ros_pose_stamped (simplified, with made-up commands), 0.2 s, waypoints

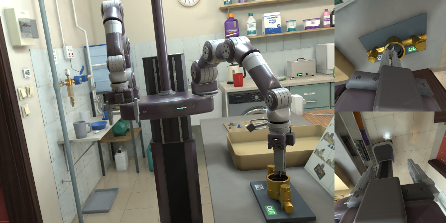R 312 -160 1132, 0 0 -100, 0 -100 0, 94. L 542 374 979, -1 0 -100, 86 -51 -1, 11. Base. Camera 1518 84 1394, -98 -6 -20, -4 99 -11
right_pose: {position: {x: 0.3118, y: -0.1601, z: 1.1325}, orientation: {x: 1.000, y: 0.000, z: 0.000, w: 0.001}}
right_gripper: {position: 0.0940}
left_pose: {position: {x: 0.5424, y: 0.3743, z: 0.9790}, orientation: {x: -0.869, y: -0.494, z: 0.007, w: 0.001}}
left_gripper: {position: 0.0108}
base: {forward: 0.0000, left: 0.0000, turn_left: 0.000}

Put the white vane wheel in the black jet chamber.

right_pose: {position: {x: 0.3109, y: -0.1601, z: 1.1327}, orientation: {x: 1.000, y: 0.000, z: -0.001, w: 0.001}}
left_pose: {position: {x: 0.5491, y: 0.3724, z: 0.9651}, orientation: {x: -0.869, y: -0.494, z: 0.001, w: -0.003}}
left_gripper: {position: 0.0000}
base: {forward: 0.0002, left: 0.0000, turn_left: 0.000}
